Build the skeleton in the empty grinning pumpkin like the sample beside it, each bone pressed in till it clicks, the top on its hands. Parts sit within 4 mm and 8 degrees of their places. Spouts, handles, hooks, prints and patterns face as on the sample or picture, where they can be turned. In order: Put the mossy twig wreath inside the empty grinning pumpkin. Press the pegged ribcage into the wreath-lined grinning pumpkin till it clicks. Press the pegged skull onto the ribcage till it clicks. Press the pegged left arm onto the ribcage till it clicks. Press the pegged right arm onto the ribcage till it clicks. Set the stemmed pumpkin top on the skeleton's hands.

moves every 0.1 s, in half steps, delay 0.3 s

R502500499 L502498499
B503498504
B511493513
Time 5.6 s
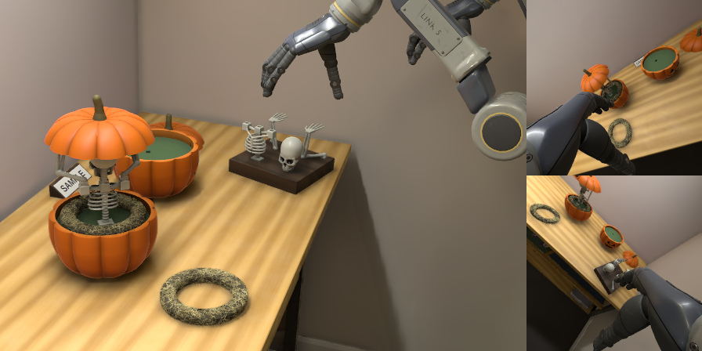C525 R600599622500600500400500510096t515488623i521606624m504606625r487607622l472604602e663611606 L524595551500600500600500490096t515512623i521394624m504394625r487393622l472396602e600592514

B522487526
R495502503 L494504501 B533481539
B542477549
B548473556
B552472561
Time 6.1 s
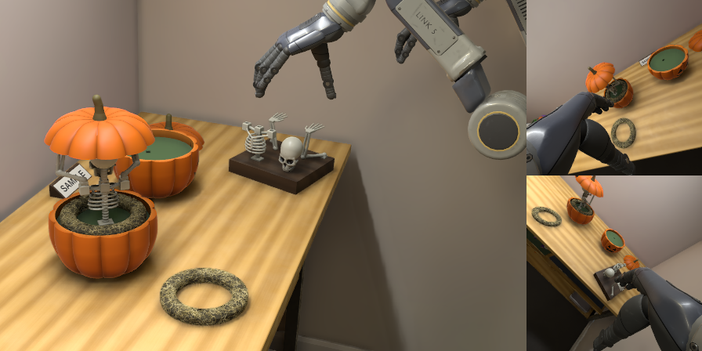C525 R590598622499600500400499504096t515488623i521606624m504606625r487607622l472604602e656611609 L519594547500600500600500496096t515512623i521394624m504394625r487393622l472396602e597592515

B553471562
B552472561
B548474556
B541478549
B532482539
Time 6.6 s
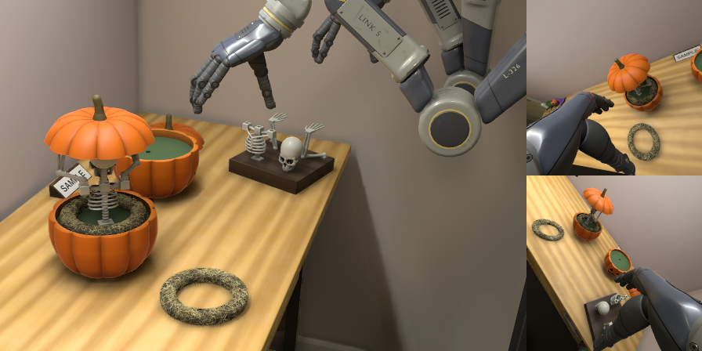C525 R550599620500600500401500484096t515488623i521606624m504606625r487607622l472604602e616611620 L495595532500600500599500516096t515512623i521394624m504394625r487393622l472396602e579592515

R510496497 B523487528
B512493515
hold
hold
hold
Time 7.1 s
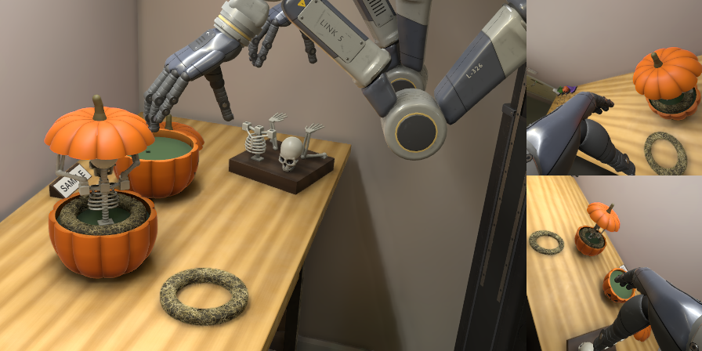C525 R517599610501600500406501467096t515488623i521606624m504606625r487607622l472604602e584611622 L479595513501600500594499533096t515512623i521394624m504394625r487393622l472396602e565592512

hold
hold
hold
hold
hold
